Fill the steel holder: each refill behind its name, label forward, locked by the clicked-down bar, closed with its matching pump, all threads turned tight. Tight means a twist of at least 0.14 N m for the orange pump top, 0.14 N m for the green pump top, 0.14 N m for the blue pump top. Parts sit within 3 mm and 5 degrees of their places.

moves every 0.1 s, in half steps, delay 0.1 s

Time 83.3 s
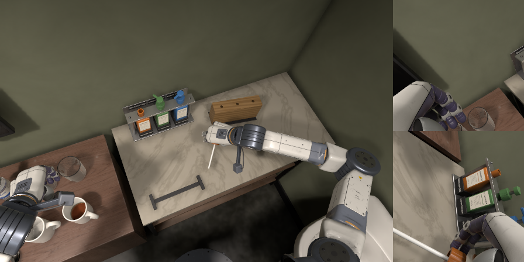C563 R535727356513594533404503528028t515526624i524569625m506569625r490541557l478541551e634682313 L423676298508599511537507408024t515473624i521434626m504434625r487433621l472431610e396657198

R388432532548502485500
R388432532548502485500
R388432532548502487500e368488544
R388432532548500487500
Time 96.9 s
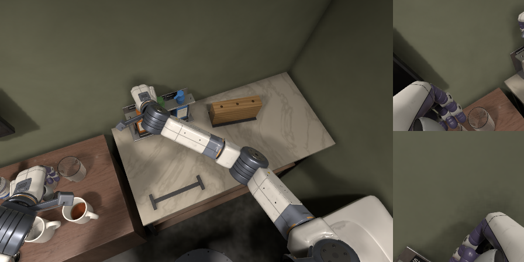C563 R467713387487593533465464587000t521544580i517548624m506543574r490540566l478539560e557695319 L423676298508599511537507408024t515473624i521434626m504434625r487433621l472431610e396657198

R538500463i499505501
R517500451i499505501
R491500447i499502501
R470502454i501494499
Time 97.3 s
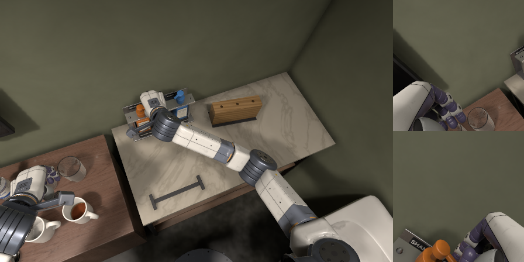C563 R473713380487593534466464587000t521544580i516556626m506543574r490540566l478539560e565701319 L423676299508599511537507408024t515473624i521434626m504434625r487433621l472431610e396657198

R452502471
R444502492i501492498
R448500514i500496499
R461500526i500498499
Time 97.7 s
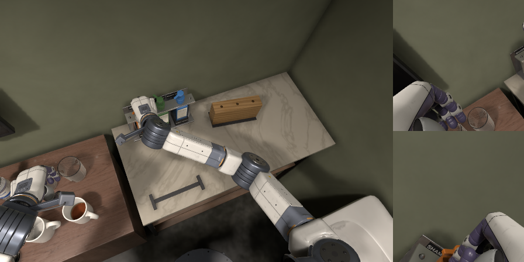C563 R465714375487593533466464587000t521544580i517547624m506543574r490540566l478539560e559701316 L423676298508599511537507408024t515473624i521434626m504434625r487433621l472431610e396657198

R479500529e480476504
R491500522
Ri499503501
R501500504
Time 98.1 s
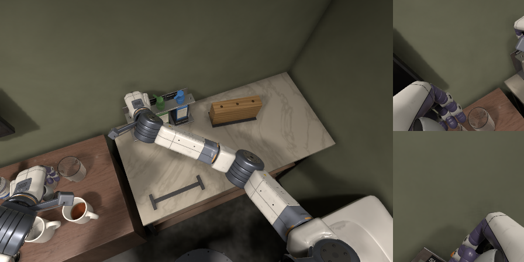C563 R461714380487593533465464587000t521544580i518544623m506543574r490540566l478539560e553696317 L423676298508599511537507408024t515473624i521434626m504434625r487433621l472431610e396657198

Ri499504502
hold
hold
R501496496
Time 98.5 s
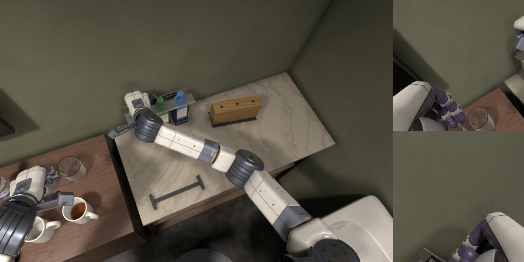C563 R461714380487593533466464587000t521544580i518545624m506543574r490540566l478539560e553696317 L423676298508599511537507408024t515473624i521434626m504434625r487433621l472431610e396657198

R504490495i499504501
R511472497i499503501
R525458507i500501500
R562462524
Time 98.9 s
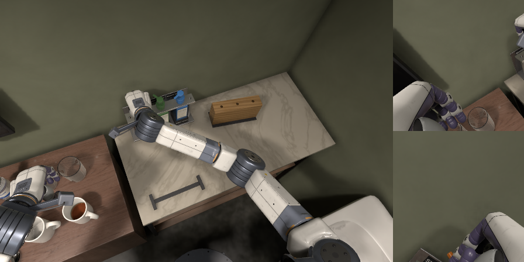C563 R462710379487593534466464587000t521544580i517549625m506543574r490540566l478539560e554696317 L423676298508599511537507408024t515473624i521434626m504434625r487433621l472431610e396657198

R593480538
R589508537i500499500
R556522523i500498500
R522530509e527510502
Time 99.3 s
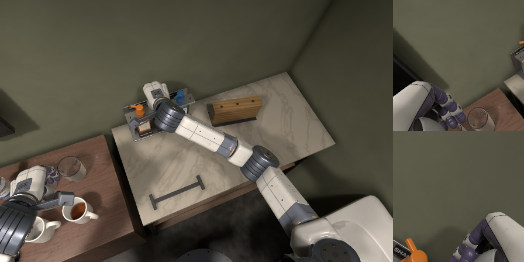C563 R479708386486593534466464587000t521544580i517548624m506543574r490540566l478539560e568698321 L423676299508599511537507408024t515473624i521434626m504434625r487433621l472431610e396657198

R505522504i500501500
R498514514
R502506528i500502501
R518500539
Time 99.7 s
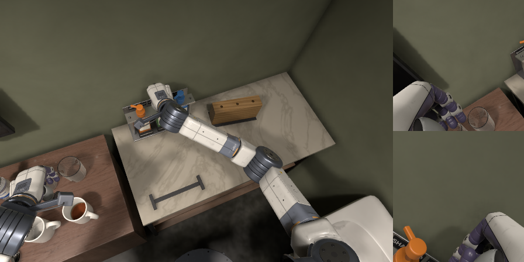C563 R479711388487593534466464587000t521544580i517548624m506543574r490540566l478539560e569699321 L423676298508599511537507408024t515473624i521434626m504434625r487433621l472431610e396657198

R532500539
R548500527i500499500
R553502505i499501500
R550502479
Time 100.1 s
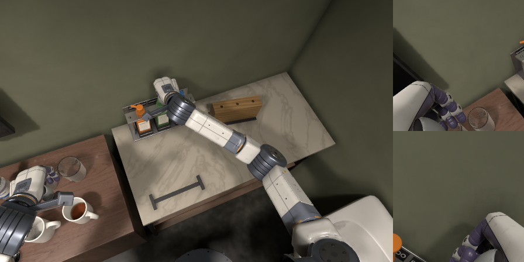C563 R486712394487593534465464587000t521544580i518547624m506543574r490540566l478539560e572698322 L423676298508599511537507408024t515473624i521434626m504434625r487433621l472431610e396657198

R537502461
R513500450i499502501
R489502447
R464502458
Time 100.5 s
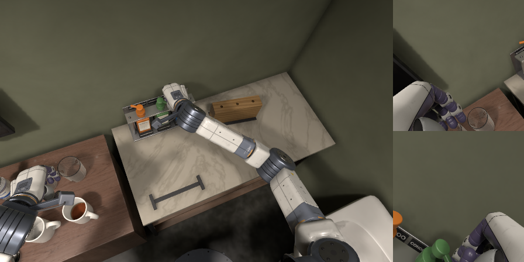C563 R491712385487593534466464587000t521544580i517550625m506543574r490540566l478539560e580703320 L423676299508599511537507408024t515473624i521434626m504434625r487433621l472431610e396657198

R449502475e463494499
R444500500
R450500521i500499500
R469500543i500499500
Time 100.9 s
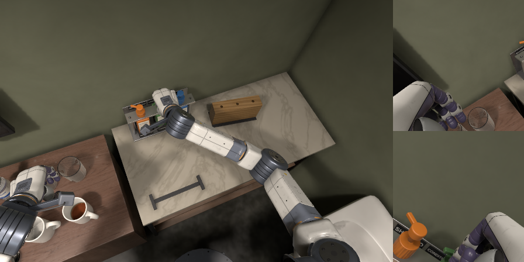C563 R482712383487593533466464587000t521544580i517548624m506543574r490540566l478539560e574702320 L423676298508599511537507408024t515473624i521434626m504434625r487433621l472431610e396657198

R490500553
R518500553i500501500
R536502542i499503501
R553502520i499502501
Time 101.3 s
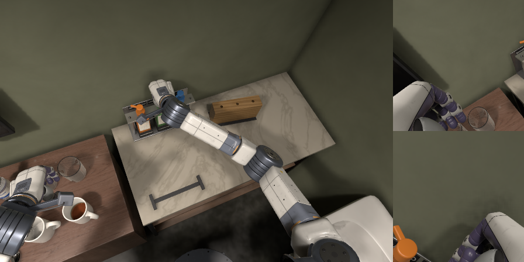C563 R481712392487593533465464587000t521544580i518545623m506543574r490540566l478539560e569698321 L423676298508599511537507408024t515473624i521434626m504434625r487433621l472431610e396657198

R557502498i500501501
R548502472i500502500
R529502457
R503502447i500499500e519514493
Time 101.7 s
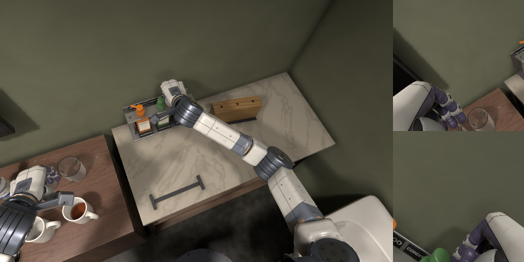C563 R491713391487593534466464587000t521544580i517549625m506543574r490540566l478539560e578700321 L423676299508599511537507408024t515473624i521434626m504434625r487433621l472431610e396657198

R482500449i500499500
R461500463i500498500
R447500480
R444500506i500498499
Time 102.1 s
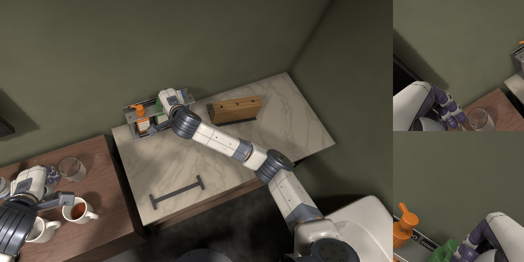C563 R487713383487593534466464587000t521544580i517550625m506543574r490540566l478539560e579703320 L423676298508599511537507408024t515473624i521434626m504434625r487433621l472431610e396657198

R452500528i500498499
R473500548
R496502555i500501500
R525502549
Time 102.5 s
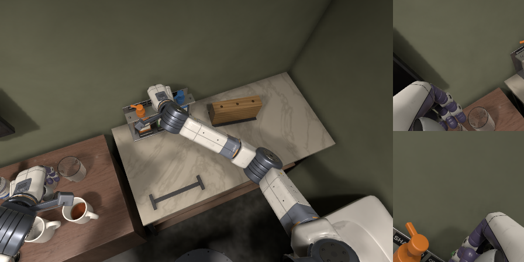C563 R479713388487593533465464587000t521544580i518545623m506543574r490540566l478539560e569700320 L423676298508599511537507408024t515473624i521434626m504434625r487433621l472431610e396657198

R542502535
R554502514
R555502491i499503501e556510502
R543502467
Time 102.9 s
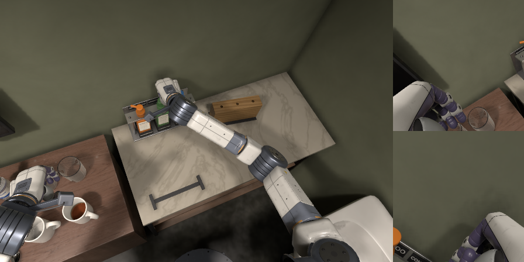C563 R487713394487593534465464587000t521544580i518545624m506543574r490540566l478539560e573699321 L423676298508599511537507408024t515473624i521434626m504434625r487433621l472431610e396657198

R525500451i499504501
R499502446i499504501
R475500451
R455502470i499504501
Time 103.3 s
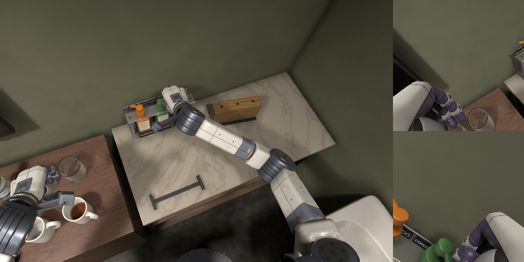C563 R491713385486593534466464587000t521544580i517548625m506543574r490540566l478539560e581702320 L423676299508599511537507408024t515473624i521434626m504434625r487433621l472431610e396657198

R445500488i499503501
R449500510
R460500524i499502501
R476502531
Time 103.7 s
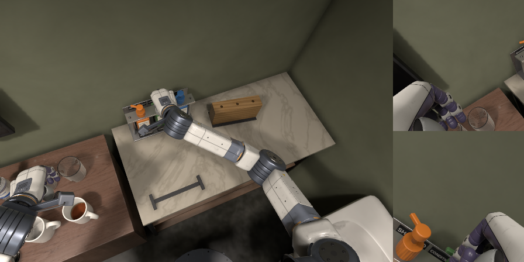C563 R481713384487593533466464587000t521544580i517549625m506543574r490540566l478539560e573702319 L423676298508599511537507408024t515473624i521434626m504434625r487433621l472431610e396657198

R488500526
Ri500501500
R500500506i499500500
hold
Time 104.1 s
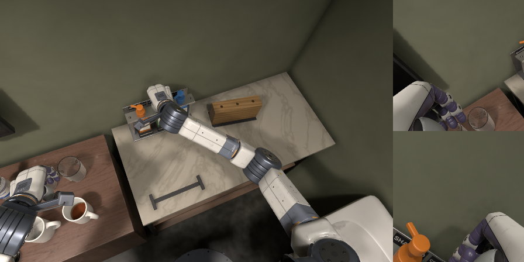C563 R479714387487593533466464587000t521544580i517547624m506543574r490540566l478539560e569700320 L423676298508599511537507408024t515473624i521434626m504434625r487433621l472431610e396657198

Ri499502501
hold
R501498498i499504501
R502496494
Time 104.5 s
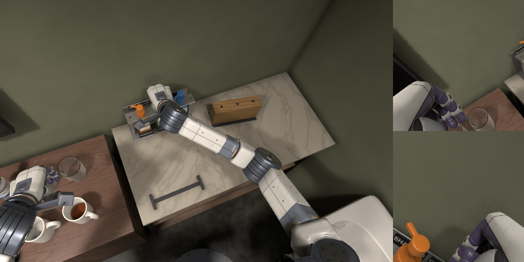C563 R479714388487593534466464587000t521544580i517546624m506543574r490540566l478539560e569700320 L423676298508599511537507408024t515473624i521434626m504434625r487433621l472431610e396657198

R504484495i499504501
R507466496i499504501
R533458501i499505501e529484515
R573470507i499504501
